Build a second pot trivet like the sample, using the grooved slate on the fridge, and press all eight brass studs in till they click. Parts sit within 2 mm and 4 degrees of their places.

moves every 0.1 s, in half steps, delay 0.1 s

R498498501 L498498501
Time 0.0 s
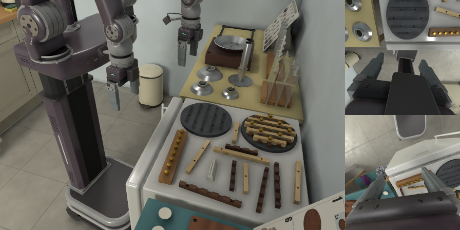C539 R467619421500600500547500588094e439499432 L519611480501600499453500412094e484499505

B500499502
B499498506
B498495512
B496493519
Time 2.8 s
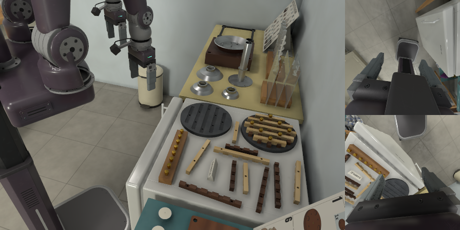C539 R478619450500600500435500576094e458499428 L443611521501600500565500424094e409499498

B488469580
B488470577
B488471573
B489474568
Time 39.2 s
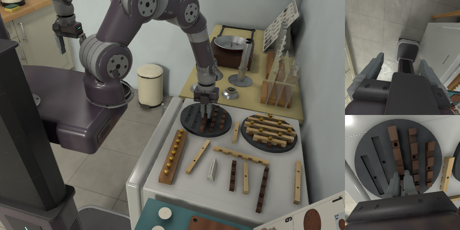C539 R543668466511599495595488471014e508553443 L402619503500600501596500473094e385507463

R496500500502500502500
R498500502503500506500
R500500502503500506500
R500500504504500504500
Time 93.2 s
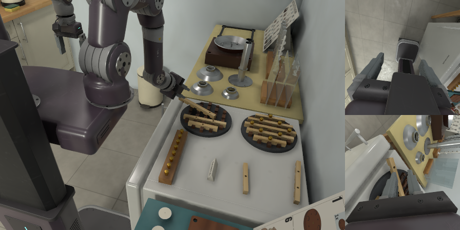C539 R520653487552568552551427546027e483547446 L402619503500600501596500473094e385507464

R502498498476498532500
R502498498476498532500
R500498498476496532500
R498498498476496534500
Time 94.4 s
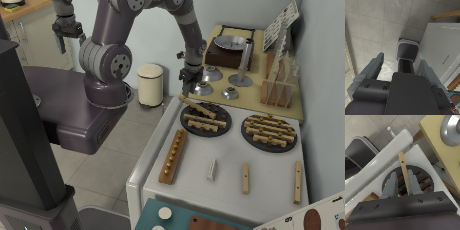C539 R524654485494599509572498570027e497543445 L402619503500600501596500473094e385507464

R543532471489496493500
R533526477491496489500
R520516486493498489500
R507506495
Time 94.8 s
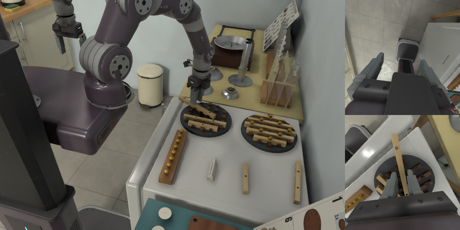C539 R532660480498600502569500572027e503549446 L402619503500600501596500473094e385506464

hold
hold
hold
hold
R498502496
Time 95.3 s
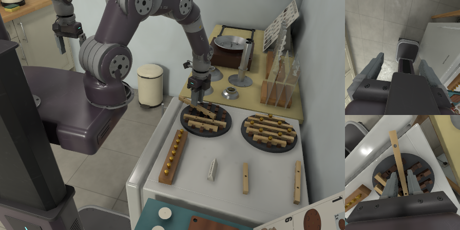C539 R533661480500600501569500572027e503550447 L402619503500600501596500473094e385507464

R499506494
R497510492498500500500
R497512494
R498512496
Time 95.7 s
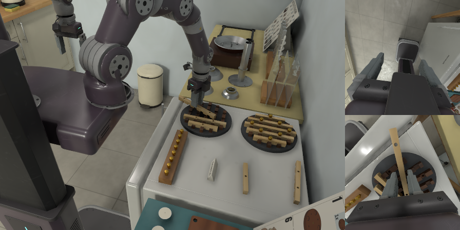C539 R533663478500600500569500572027e503550447 L402619503500600501596500473094e385507464

R500508498
hold
R498500500
R498498500500500498473
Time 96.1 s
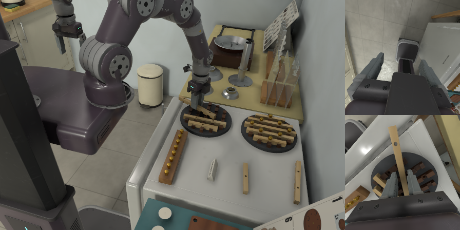C539 R533664478500600500569500572027e504552447 L402619503500600501596500473094e385507464

hold
hold
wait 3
R498488498
R498480496500498500500
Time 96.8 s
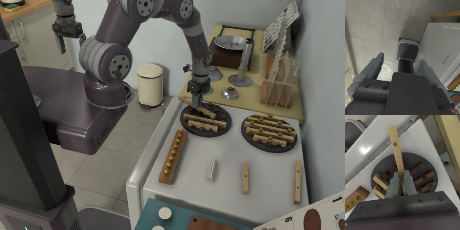C539 R533664478501600500569500572013e503552447 L402619503500600501596500473094e385507464

R503472492500492500500
R507472487498488502500
R514478481496480502500
R519486476494474501500
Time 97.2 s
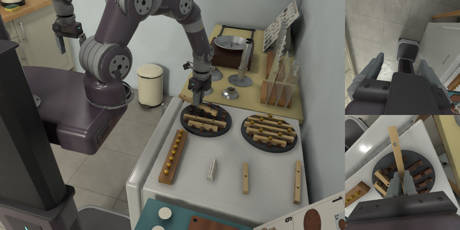C539 R534660477500600499566500575013e503549446 L402619503500600501596500473094e385507464

R521494472494470501500
R519498470494468503500
R521498470494468503500
R521500472494470503500
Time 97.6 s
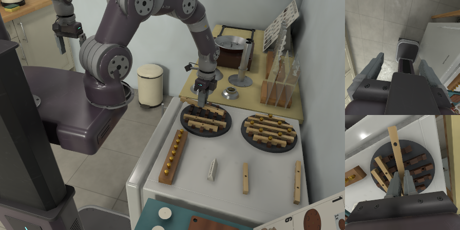C539 R538658472499600495549505587013e506548444 L402619503500600501596500473094e385507464

R517506476494474501500
R510512481496480502500
R505512489498488500500
R503510494
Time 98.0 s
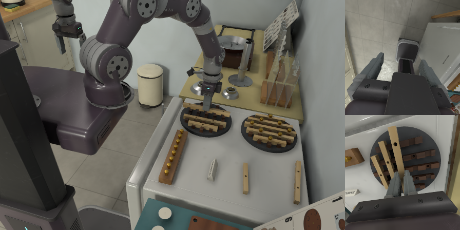C539 R542660467499600491533509594013e509550443 L402619503500600501596500473094e385507464

R500504498
R498500498500500500500
hold
hold
R498506500
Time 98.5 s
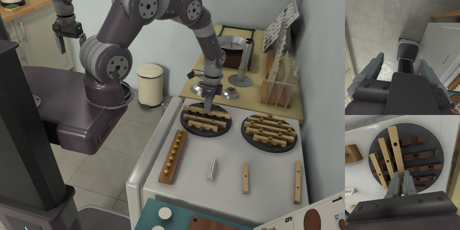C539 R543662466499600490529510595013e509552443 L402619503500600501596500473094e385507464

R498512500
R498514500
R500514500500500500500
R498512500
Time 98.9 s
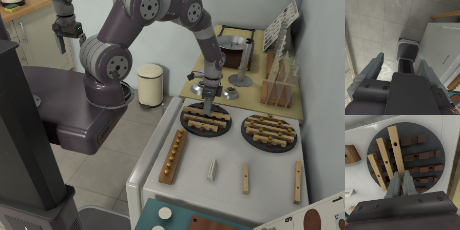C539 R543664467499599490529510595013e510553444 L402619503500600501596500473094e385507464

R498510500
R498506500
R500502502
R500500502
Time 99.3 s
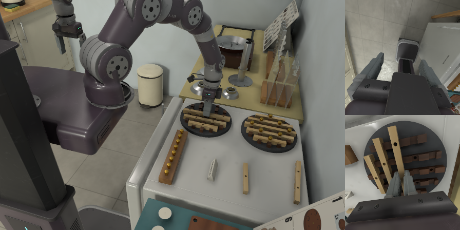C539 R543667467498599490529510595013e511556444 L402619503500600501596500473094e385507464

R500500502502500498500
R498500502504500498500
R498500500506500497500
R498502500510500497500
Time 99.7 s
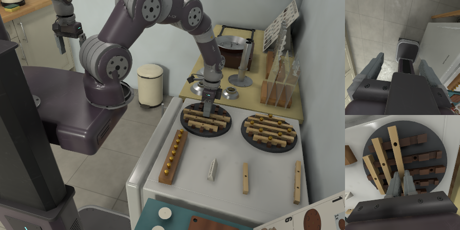C539 R543667467499600491530509595013e511556444 L402619503500600501596500473094e386507464

R498502500510500497500
R500502498508500497500
R500502498506500497500
hold
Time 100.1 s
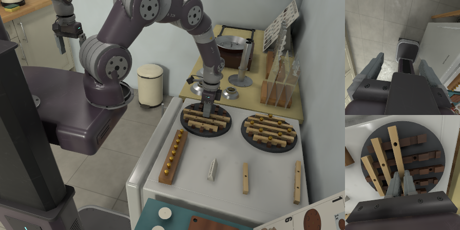C539 R543667467500600498530502595013e510555442 L402619503500600501596500473094e386507464

hold
R498498498500500500500
hold
hold
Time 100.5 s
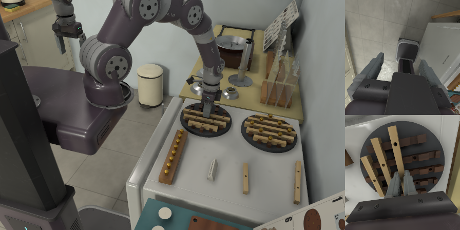C539 R543667467500600499530500596013e510554442 L402619503500600501596500473094e386507464

hold
R498498500500500500511
hold
hold
R500492498500500498500
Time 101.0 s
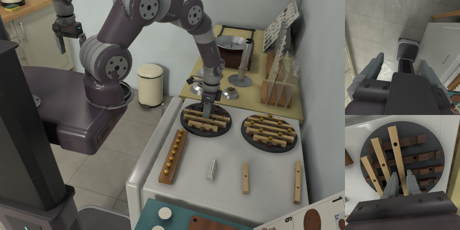C539 R543667467500600499530501596024e510554442 L402619503500600501596500473094e385507464

R500482496500498498500
R507472487500494498500
R517468474500486498504
R533472457498478496500
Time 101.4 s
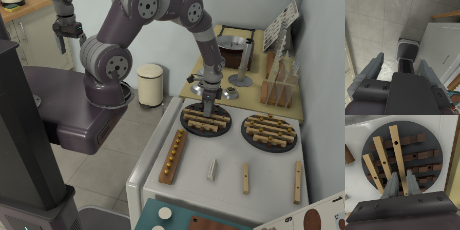C539 R544665466501600499528500596024e510552440 L402619503500600501596500473094e385507464

R545482443496470496500
R552492433496466496500
R556498430495462493500
R558498428495462493500
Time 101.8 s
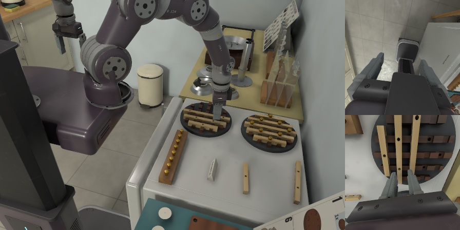C539 R551661457504600499512501599028e514549434 L402619503500600501596500473094e385507464

R556498426494462495500
R556498426494462495500
R556498428493462493500
R558498428493462493500
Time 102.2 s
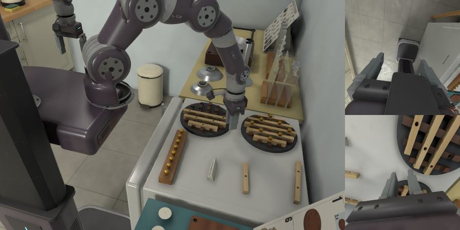C539 R564661442508600497484504599028e519550425 L402619503500600501596500473094e385507464

R558496428492464495500
R556498426492464495500
R558498426492462495500
R558498428491462493500
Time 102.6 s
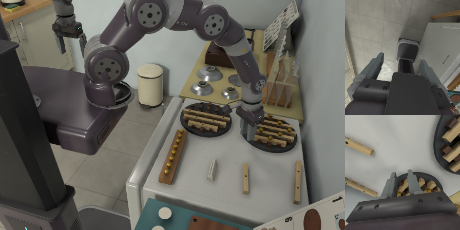C539 R577661426512599495456510589028e525552417 L402619503500600501596500473094e385507464

R556498428490462495500
R556496428490462495500
R558496428490462495500
R558498428490464495500
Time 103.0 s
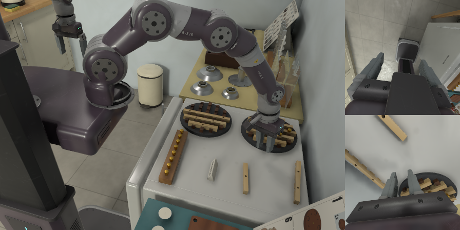C539 R588661413516598494436515575028e530557409 L402619503500600501596500473094e385507464

R556498428490464495500
R554500429490464497500
R554502433490466497500
R544512444490472497500
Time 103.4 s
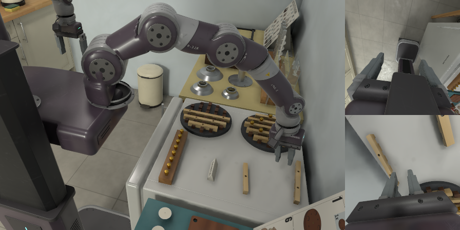C539 R602661396521598492417522552028e534563401 L402619503500600501596500473094e385507464

R533522459492480495500
R517526478496488496500
R505522490498494498500
R500512498
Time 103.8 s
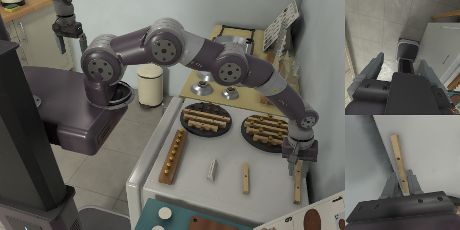C539 R609665387523597491411525537028e537573396 L402619503500600501596500473094e385507464

hold
hold
hold
R498502500
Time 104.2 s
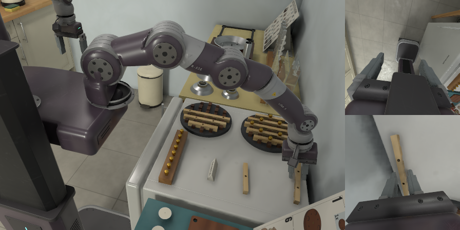C539 R610667387524597490410526536028e537575396 L402619503500600501596500473094e385507464

R498506500500502500500
R500510498
R500510498
R500508498
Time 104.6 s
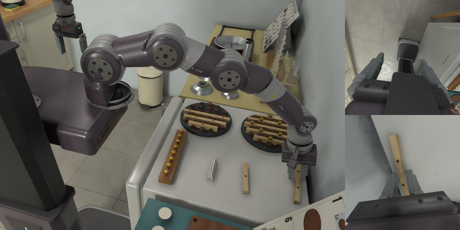C539 R610668387524597490411526537028e537576396 L402619503500600501596500473094e385507464

R498506498
R500502498
R498500500
hold
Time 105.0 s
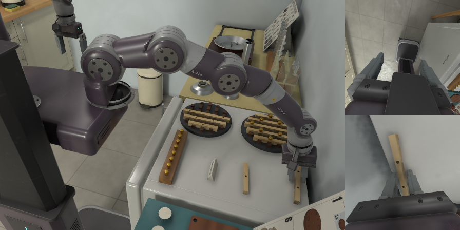C539 R610670386524597490411526537028e537579396 L402619503500600501596500473094e385507464

R498496500500500498472
hold
hold
hold
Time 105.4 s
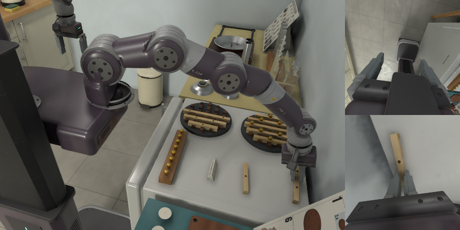C539 R610670387524596490411526537014e537578396 L402619503500600501596500473094e385507464

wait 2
R496486500
R496472500
R493454505500502500500
R489444513502506500500
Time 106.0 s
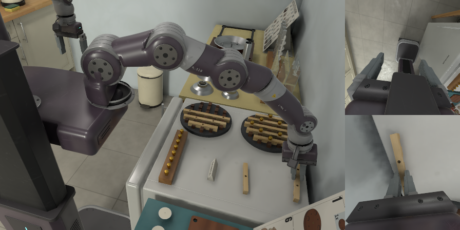C539 R610667387524596490411526537014e537576396 L402619503500600501596500473094e385507464

R475450529504516502500
R463462548506524503500
R451480565506530505500
R443490576508534505500
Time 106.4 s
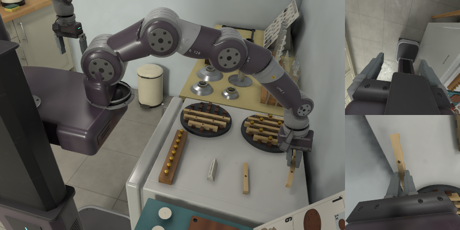C539 R605658394523597490416525549014e535564400 L402619503500600501596500473094e385507464

R439498580508538505500
R439498582508540505500
R437498580508538505500
R437498580508538503500
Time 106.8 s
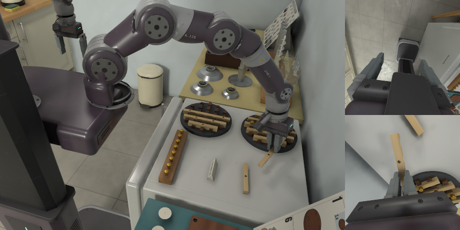C539 R593658411517598489432520571014e531557409 L402619503500600501596500473094e385507464

R439498580508538503500
R439498582506540505500e475494546 Le502500500
R439500582506540505500
R439500582506538505500
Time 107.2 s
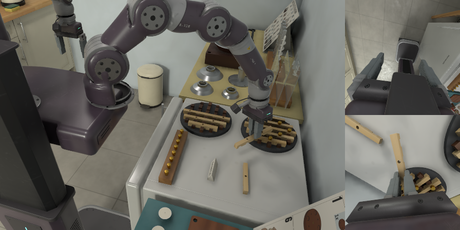C539 R580658428512599489454515587014e526553419 L402619503500600501596500473094e385507464

R439498580506538505500
R437498580504540504500
R437498580504540504500
R439498582504540502500
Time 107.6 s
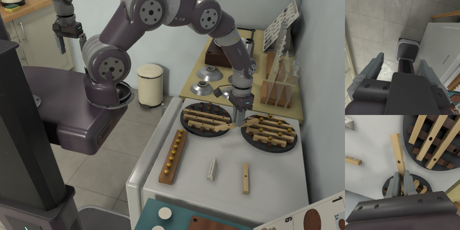C539 R570658442508599489476512596014e520552428 L402619503500600501596500473094e386507464

R439498582504538504500
R439498582504538504500
R441498580502538504500
R443500578502538502500
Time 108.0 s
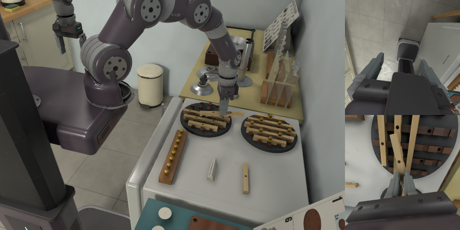C539 R556658461502599490506510599014e515552438 L402619503500600501596500473094e386506464

R448506567502534502500
R458512552502526502500
R474512533500516502500
R486510517500508502500
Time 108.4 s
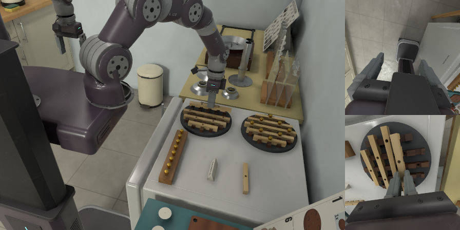C539 R547660474499599490527510596014e511554446 L402619503500600501596500473094e386506464

R493506505
hold
hold
hold
R500504498502500500500
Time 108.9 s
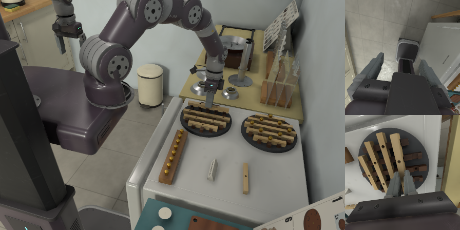C539 R546661475498599490529511595014e510556448 L402619503500600501596500473094e385506464

R500512496
R500516496
R500514498
R498512498
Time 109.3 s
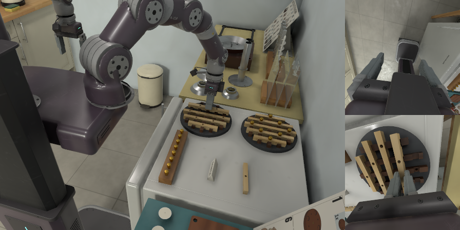C539 R546664475497599490529510595014e511558448 L402619503500600501596500473094e385506464

R498510500502502498500
R500510500
R502504502
hold
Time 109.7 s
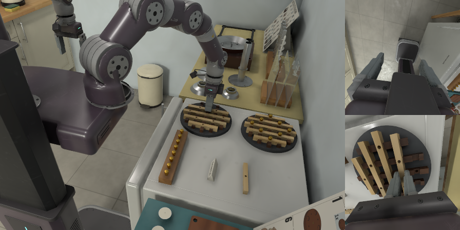C539 R546666475497600491530509595014e511560448 L402619503500600501596500473094e386507464

R500500502502500498500
R500500502504500496500
R500502502508500497500
R500502500511500495500
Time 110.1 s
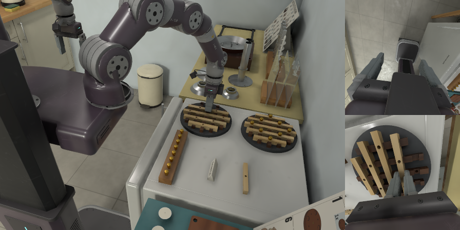C539 R546666475498600493530508595013e511560448 L402619503500600501596500473094e386506464

R500504500511500495500
R500504498508500497500
R500504498506500497500
hold
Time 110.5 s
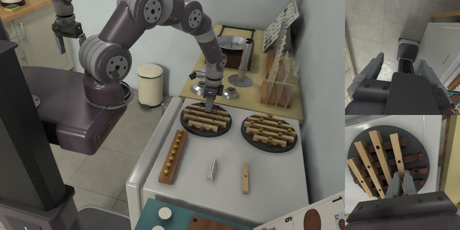C539 R546667476500600499530501595013e511558446 L402619503500600501596500473094e386507464

R500504498502500498500
hold
hold
R500498498500500500500
hold
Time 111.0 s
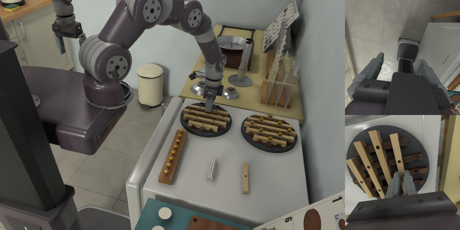C539 R546667476501600501530499595013e511558445 L402619503500600501596500473094e386507464

hold
hold
R498498498
hold
hold
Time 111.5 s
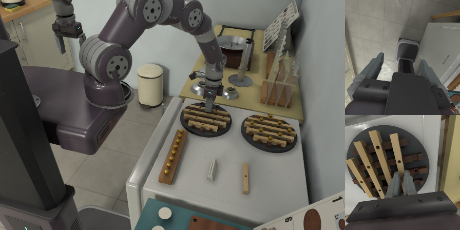C539 R546667476501600501530499595013e511557445 L402619503500600501596500473094e385506464

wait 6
R498498498500500500511
hold
hold
hold
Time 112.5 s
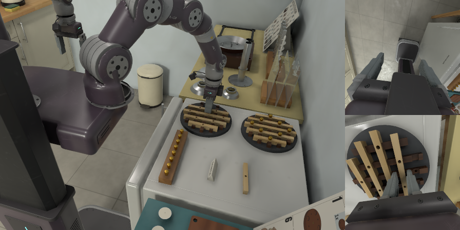C539 R546667475501600501530499596024e511557445 L402619503500600501596500473094e386506464

R498494500
R498488498
R501480490500504500500
R505472476500512500500
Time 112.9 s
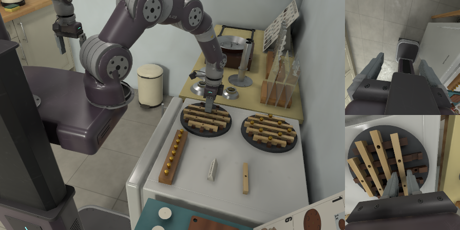C539 R546666475501600501530499595024e511556445 L402619503500600501596500473094e386506464

R508470461500520500503
R512478443500528500500
R514490427500534500500
R517496421500536500500
